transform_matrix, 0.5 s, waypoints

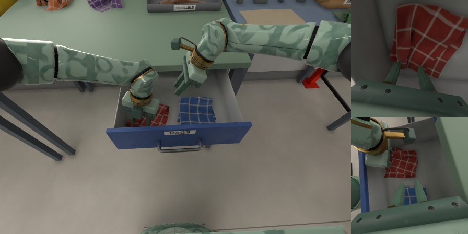R 579 -34 847, 0 49 -87, 100 1 1, 25. L 504 108 750, -12 18 -98, -29 -95 -14, 44. Base. Head -3 56. Camera 176 -4 1269, 56 -3 -83, -5 -100 0
right matrix: -0.016 1.000 -0.002 0.579 0.871 0.015 0.492 -0.034 0.492 0.006 -0.871 0.847; gripper: 0.025
left matrix: 0.951 -0.285 -0.119 0.504 -0.261 -0.947 0.185 0.108 -0.165 -0.145 -0.976 0.750; gripper: 0.044
base: 0.000 0.000 0.000
head: -0.053 0.979

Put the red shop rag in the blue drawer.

left matrix: 0.860 -0.503 -0.081 0.525 -0.480 -0.853 0.205 0.106 -0.172 -0.138 -0.975 0.835
